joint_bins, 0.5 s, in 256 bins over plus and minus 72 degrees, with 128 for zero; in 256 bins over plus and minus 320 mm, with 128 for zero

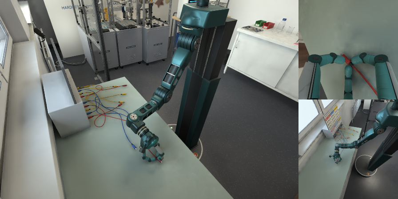R joints -18 31 61 76 -87 92, 477 330 8, -14 58 -80, 20 -78 -59, 19, tips 0 -18 136, 15 9 136, -15 9 136. Torso joints 679. Base. Camera 753 685 792, -40 -65 -64, -86 50 2

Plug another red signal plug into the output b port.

128 128 127 128 128 127 6 128 130 128 126 127 128 130 127 128 128 128 128 128
